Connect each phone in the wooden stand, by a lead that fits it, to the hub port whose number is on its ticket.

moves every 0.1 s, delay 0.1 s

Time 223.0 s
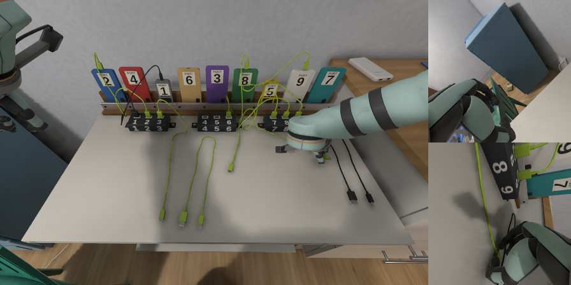C551 R582609325550582472549500587007t514525591i515554592m505536563e588517284 L418556301501600500600499500015t514480590i514441592m505463562e388501251 E500533

Rt500501500i500495500
Rt500502500i500495500
Rt500501499i500497499
Rt501508496i502492495m500500498
Rt502514492i503487491m500500497
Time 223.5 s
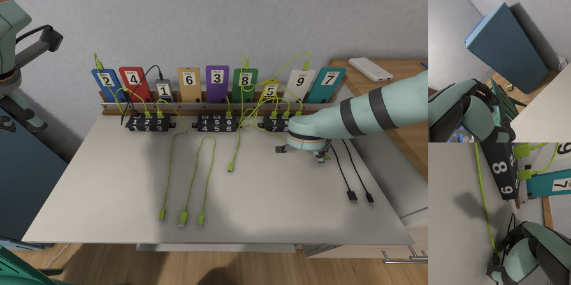C551 R582609325550582472549500587003t515527591i515549592m505536563e588517284 L418556301501600500600499500015t514480590i514441592m505463562e388501251 E500533

R500497498
R500487498503501501500t502514492i503487491m500500497
R501475500507503504500t501510495i502490494
R503466503512506508500t500505497i501494497m500500497
R505461505517508511500
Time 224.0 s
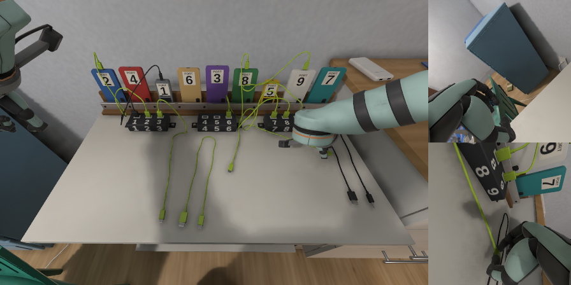C551 R582602325545586476552496585002t515528590i515548591m505537558e590513281 L418556301501600500600499500015t514480590i514441592m505463562e388501250 E500533

R506461508519510512500t500507496i501493496m500500497
R507462510518511513500t501509496i502491495
R507461511518511514500t501508496i502492495m500500498
R506461511518510515500t501509496i502491495m500500498
R506461510517510516500t501511495i501490494m500501498
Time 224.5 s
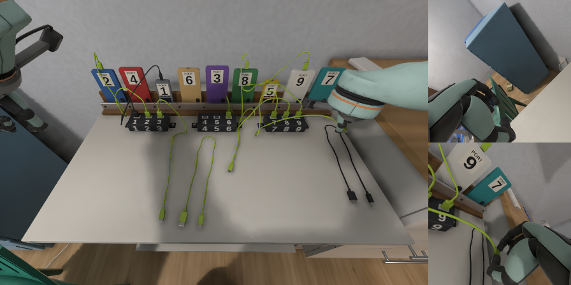C551 R584581332519598503570485569002t515528590i516548591m506537554e604507267 L418556301501600500600499500015t514480590i514441592m505463562e388501251 E500533

R507462510517511517500t501509496i501491495
R507465512516511517500t500505498i500495497m500501499
R507467515515511517500t501507497i501493496
R509470519514511518500t501509496i500491495
R510474523514511517500t502511495i502490494
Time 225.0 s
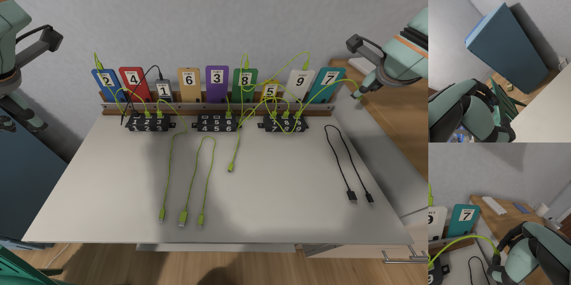C551 R587564340492595529586491551003t515528590i516548591m506538553e614508256 L418556301501600500600499500015t514480590i514441592m505463562e388501251 E500533

R509480527516515510500t502513493i503488492
R507486529517518502500t502514493i501487491
R505492531517520500500t502515492i499486490
R503498532517519501500i502486490
R501506530517517502500
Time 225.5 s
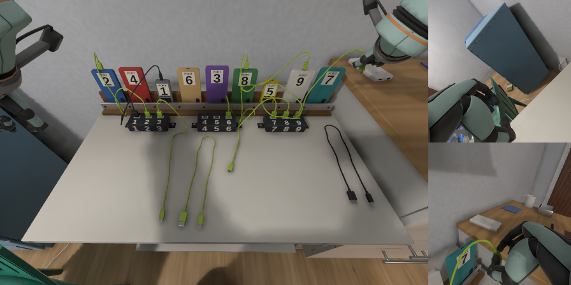C551 R592554358493579561598495518002t515528590i516548591m506538552e610509262 L418556301501600500600499500015t514480590i514441592m505463562e388501251 E500533

R500512527515514502500
R500515521510509501500
R500513514505504500500
R499507506
Rt502513492i502488491
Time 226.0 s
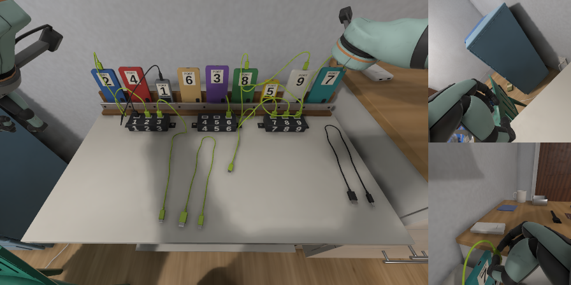C551 R592560370503566575600497499002t515528590i516548591m506538552e601514274 L418556301501600500600499500015t514480590i514441592m505463562e388501250 E500533

Rt501509495i501491494
Rt501505497i500494496
Ri501495497
hold
R500499502503500499500
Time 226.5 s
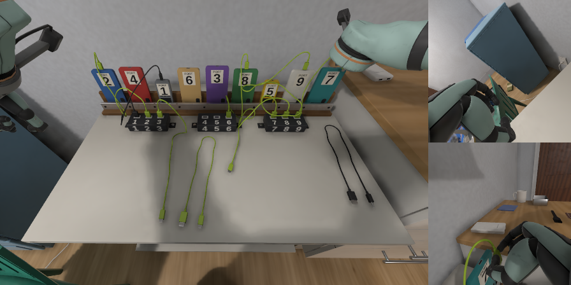C551 R592561371503566575600496499003t515527590i515548591m506538552e601514275 L418556301501600500600499500015t514480590i514441592m505463562e388501251 E500533

R500499507507499499500t501504498i501496498
R500499512510499499500
R500499515513499498500t500503499i500497498
R500501515513499498500t500506498i501494498
R500502511510500499500t500507498i501493497
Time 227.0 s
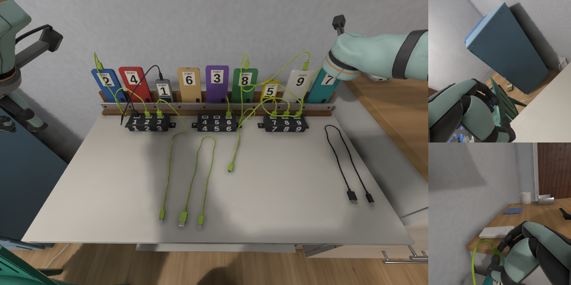C551 R592561378503553585600494500003t516527590i515548591m506538552e600518277 L418556301501600500600499500015t514480590i514441592m505463562e388501251 E500533

R500501506506500499500t500506498i501495498
Rt501505498
R500498499501500500500
R500498498
Rt500505498
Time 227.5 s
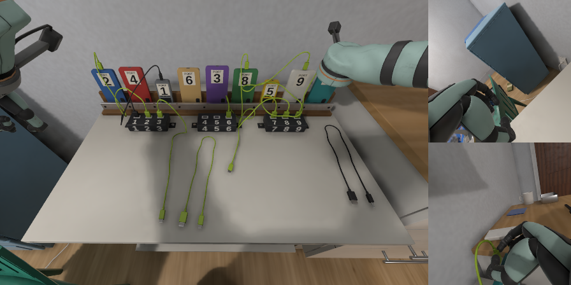C551 R592562381504546589600493500003t515527590i516548592m506538552e599520280 L418556301501600500600499500015t514480590i514441592m505463562e388501251 E500533

R500499498e497500502
R500499497e495498501
R500499496
R500501497
R500501499
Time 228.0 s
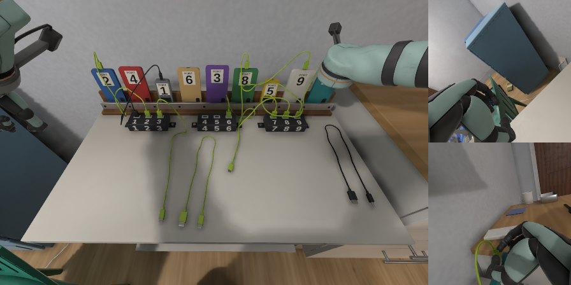C551 R592562380504546589600493500003t515527590i516548592m506538552e598519279 L418556300501600500600499500015t514480590i514441592m505463562e388501251 E500533

R500502499
R500501499
R500501500
R500501500
R500501500t500506498i501494497
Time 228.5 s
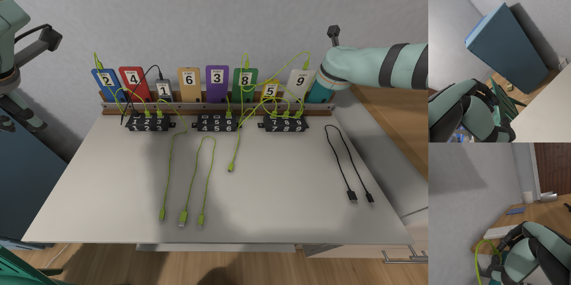C551 R592563380504546589600493499003t515527590i516548592m506538552e598520280 L418556301501600500600499500015t514480590i514441592m505463562e388501251 E500533

Rt500507497i501493496
Rt501509496i502492495
Ri502491495
R500501499t501515493i502486491
R499501499t501517491i502484489
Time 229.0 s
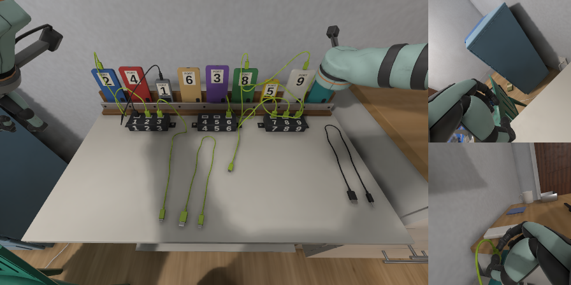C551 R592564380504546589600493500002t516528590i517548591m506538552e598520280 L418556301501600500600499500015t514480590i514441592m505463562e388501251 E500533

R500501500
R502501500t502517491
R502502500
hold
R500502500
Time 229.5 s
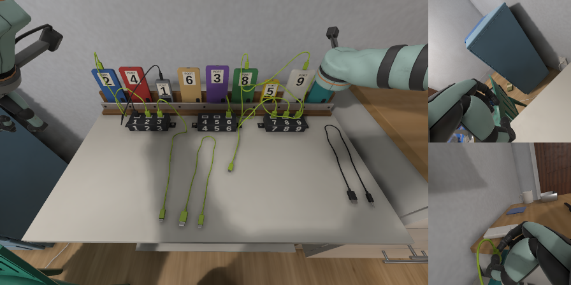C551 R592564381504546589600493499002t516528590i516548592m506538552e598520281 L418556301501600500600499500015t514480590i514441592m505463562e388501251 E500533

hold
hold
hold
R500503500
R500505500500500501500
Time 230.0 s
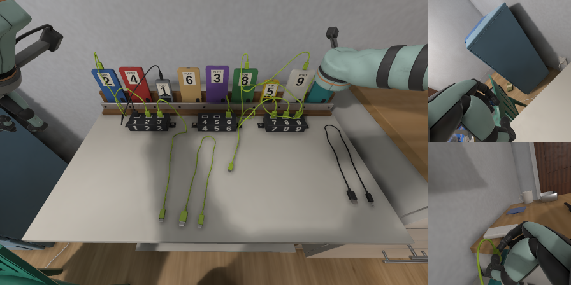C551 R592564381504546589600493499002t516528590i516548592m506538552e598521281 L418556301501600500600499500015t514480590i514441592m505463562e388501251 E500533

R500505500
hold
R500504501
R500505501
hold
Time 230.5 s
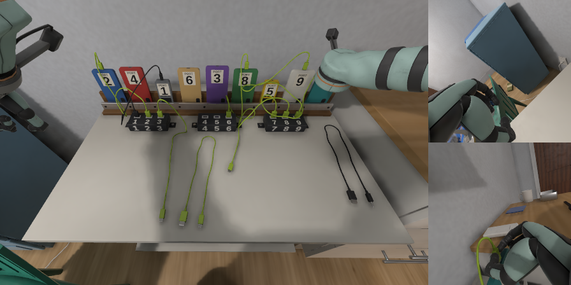C551 R592565381503545589600494499002t518528590i516548592m506538552e598521281 L418556301501600500600499500015t514480590i514441592m505463562e388501252 E500533

R500505501
R500506501
hold
hold
R500503500t498517491
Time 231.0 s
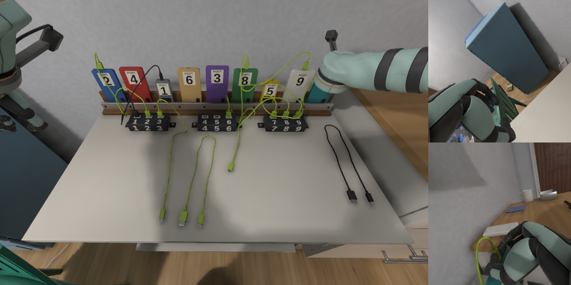C551 R592566381503546589600494499002t518528590i515548592m506538552e598522281 L418556301501600500600499500015t514480590i514441592m505463562e388501251 E500533

hold
hold
R500500500t499509496i502491495
Rt501500500i500499500
Rt500499500i499501500
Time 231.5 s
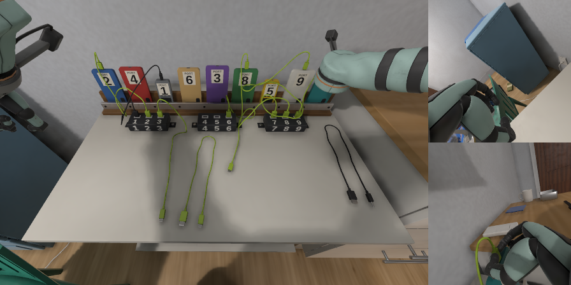C551 R592566381503546589600494499002t518528590i516548592m506538552e598521281 L418556301501600500600499500015t514480590i514441592m505463562e388501251 E500533

R500499498t500498500i499502500
R500496488499500501500t499497500i499502500e501493495
R500492475497500501500t500497500i500503500e507483487
R500488462489501502500t498492501i499509500m500499504e512477479
R501488454480501503500t497495501m500498506
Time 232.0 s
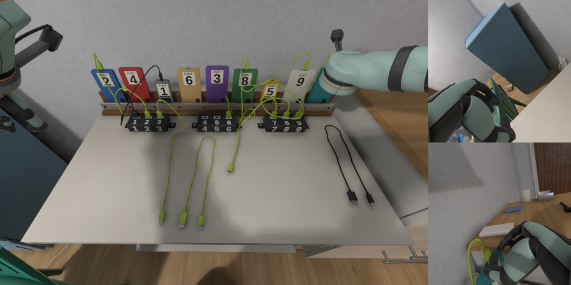C551 R592564373503550587600495500008t518524590i515552592m506538553e600517277 L418556300501600500600499500015t514480590i514441592m505463562e388501250 E500533

R500491453475501504500t497497500m500498506
R499497454472502504500m500500505
R498506457471502504500m500501504
R498515459471502504500t499500500
R497521460471502503500
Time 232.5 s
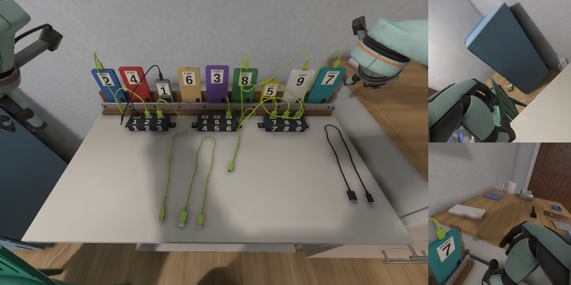C551 R591565348500584554600502498015t515520591i514559592m506536561e606507265 L418556301501600500600499500015t514480590i514441592m505463562e388501251 E500533

R497524460471502503500
R497525460471502503500e498506507
R497526460471503503500
R497526460471503503500
R497525460471502502500e495510513
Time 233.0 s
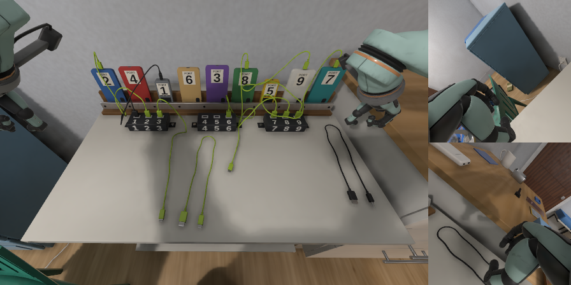C551 R590580325496600505600504492015t514520591i514559592m506537562e606507265 L418556301501600500600499500015t514480590i514441592m505463562e388501251 E500533

R497526460471502502500e496515515
R497526460471503502500
R497526461473502502500e493515516
R497525464476502501500e495520516
R497522472484502501500e498519512
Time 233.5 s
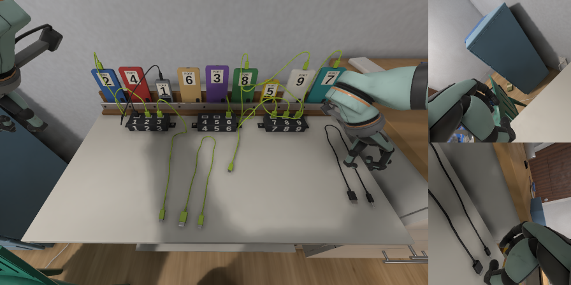C551 R588594302493589455599501486015t514520591i514559592m506537562e604514272 L418556301501600500600499500015t514480590i514441592m505463562e388501251 E500533

R498517480493501501500e502513505
R500509488e501508503
Re500502501
hold
hold
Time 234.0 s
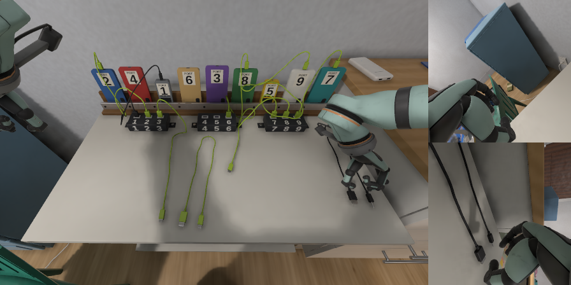C551 R588600295492584446599500485015t514520591i514559592m506537562e605519274 L418556301501600500600499500015t514480590i514441592m505463562e388501251 E500533

hold
hold
R500509499500498500500
R499519499500497500500
R499519499
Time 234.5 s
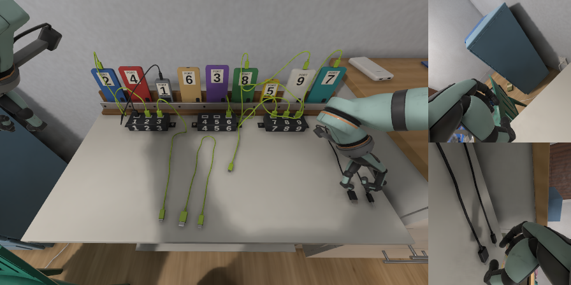C551 R588603295493584446599500487015t514520591i514559592m506537562e605520275 L418556300501600500600499500015t514480590i514441592m505463562e388501251 E500533

R500514499500499500500
R501507499
hold
R500499499
hold
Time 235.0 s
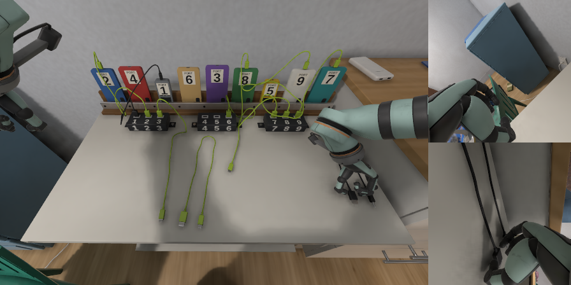C551 R588609294494584445599500488015t514520591i514559592m506537562e604524277 L418556300501600500600499500015t514480590i514441592m505463562e388501251 E500533

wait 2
Rt501505500i501495500
hold
Ri501495500
Ri500495500
Ri500495500
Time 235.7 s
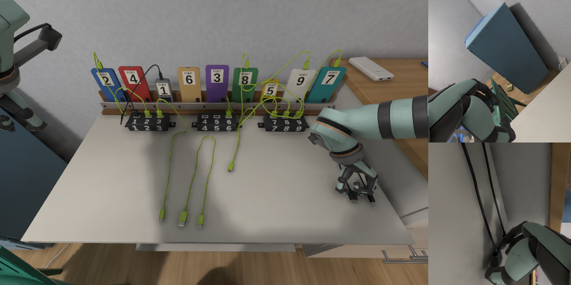C551 R588609295494584446599500488008t515525591i515554592m506537562e604524277 L418556301501600500600499500015t514480590i514441592m505463562e388501251 E500533

Rt500502500i500495500
Rt500498500i500499500
Rt500502498i501496498
Rt501507497i502493496m500500497
Rt501510496i502491495
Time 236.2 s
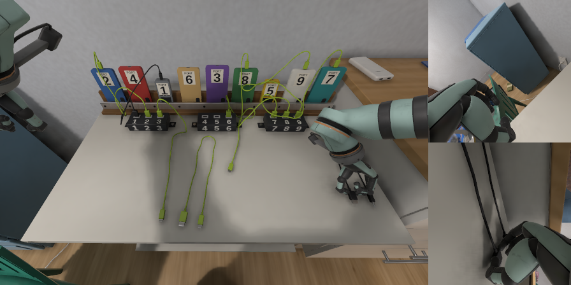C551 R588609295494584446599500488006t514525590i515550591m506537562e604524277 L418556301501600500600499500015t514480590i514441592m505463562e388501251 E500533

R499492499501500499500t501506498i501495498
R499479499503501499500t501507497i501494497m500500497
R489471504508502497500t500503498i500497498
R473470512515504493500m500500497
R461473517519505491500t500504498i500495497
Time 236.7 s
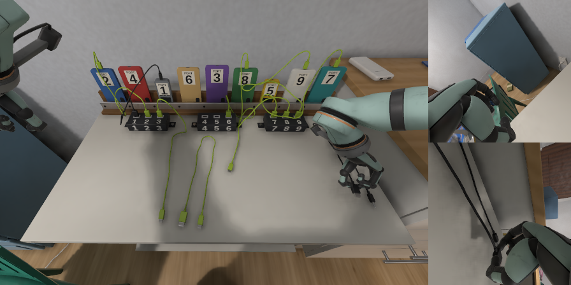C551 R584600297496589454599497486005t515526590i516551591m506537557e604519275 L418556300501600500600499500015t514480590i514441592m505463562e388501251 E500533

R456477520521505492500t501505498i501494497m500500498
R455481521521505492500t500506498i501493497m500500498
R456481521521506493500t501507497i502492496m500500498
R456482521521506494500t501508496i502491495m500501498
R455483521521506494500
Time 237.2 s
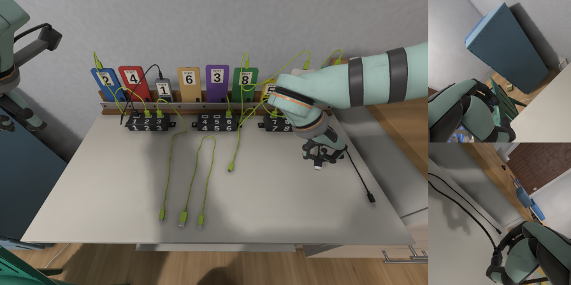C551 R560589309508599492596490473005t515526590i516550591m506537554e589514282 L418556300501600500600499500015t514480590i514441592m505463562e388501250 E500533

R455486522522506495500t501510496i501489495e460504516
R455490524523505495500
R456493525522505496500
R456495525522505497500
R456496525521501497500
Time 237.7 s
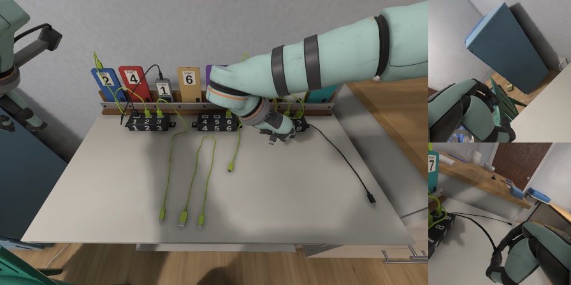C551 R538584323518594527592494460006t515526590i515550592m506538553e566514289 L418556300501600500600499500015t514480590i514441592m505463562e388501250 E500533

R457496526519494498500
R458496526518487498500
R458496526517483497500
R461500529517482496500
R467507533518481495500
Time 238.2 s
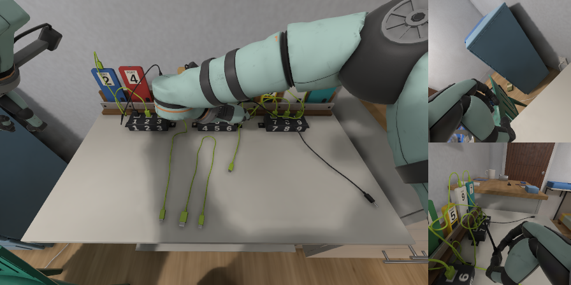C551 R513582338516578560596502472005t515526590i515550592m506538553e543518290 L419556300501600500600499500015t514480590i514441592m505463562e388501250 E500533

R478515535517483494500
R491522535514486494500
R499523529510490496500
R503520521506494498500
R503512512
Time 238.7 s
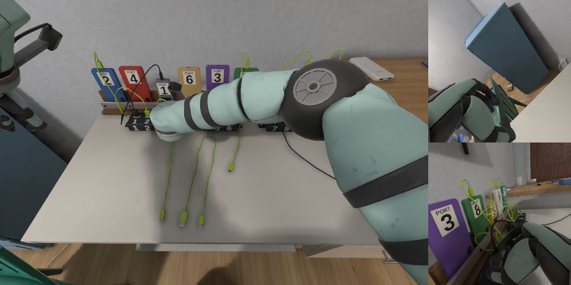C551 R502592358504557582600496498005t515526590i515550592m506538553e532532290 L419556300501600500600499500015t514480590i514441592m505463562e388501250 E500533

R503504504
Rt501509496i502491495
Rt500506498i501495497
Rt500505499i501496498
hold
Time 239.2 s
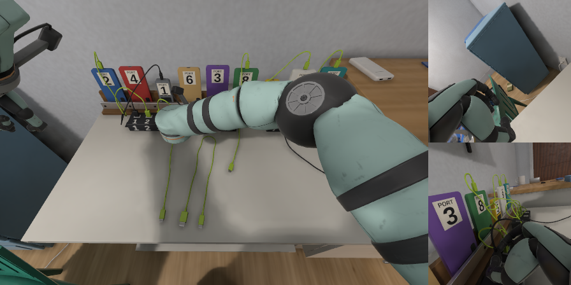C551 R502594361503556583600496500005t515526590i515550592m506538553e531536291 L419556300501600500600499500015t514480590i514441592m505463562e388501250 E500533

hold
R502499499t500505498
R502500500
R502501500
R501502499
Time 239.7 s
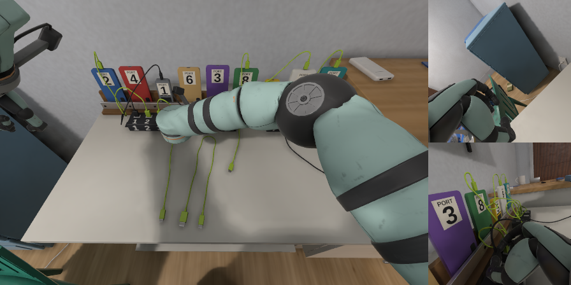C551 R502595361503556583600496500006t515526591i515550592m506538553e531537291 L419556300501600500600499500015t514480590i514441592m505463562e388501251 E500533

R501502498
R501502499
R501502500
R501501500
Rt501506498i501494497
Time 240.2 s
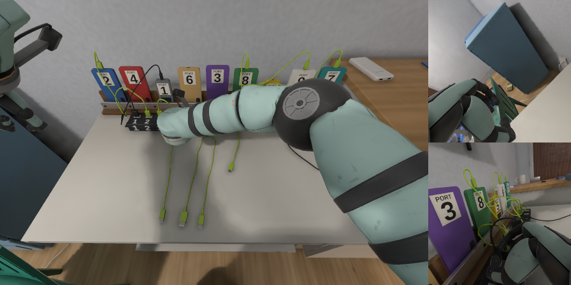C551 R502596361503556583600496500006t515526591i515550592m506538553e531538291 L419556300501600500600499500015t514480590i514441592m505463562e388501251 E500533

Rt501507497i501493496
Rt501508497i501492496
Rt500509496i501491495
R501500499t501512494i502488493
R502502499501500502500t501517491i503485490
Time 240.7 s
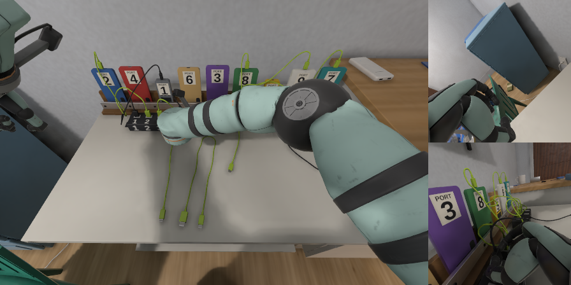C551 R502596361503556583600496500006t515526590i515550592m506538553e531538291 L419556301501600500600499500015t514480590i514441592m505463562e388501251 E500533

R502504499502500503500i503484490
R502505499t501518491i502483490
R502504499
R502504500
R501505500
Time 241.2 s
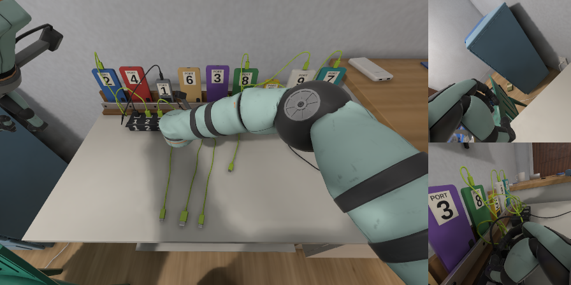C551 R503598362501555584600498500005t517526590i516550592m506538553e532539292 L419556301501600500600499500015t514480590i514441592m505463562e388501251 E500533

hold
R501503500
hold
R501503500
R501504500
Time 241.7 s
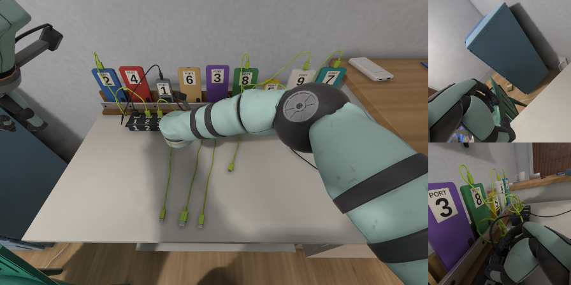C551 R503599361501555584600498500005t517526590i516550592m506538553e532540292 L419556301501600500600499500015t514480590i514441592m505463562e388501251 E500533

hold
R502504500
hold
hold
R501502500t499509496i501491495 L507503499498492501500
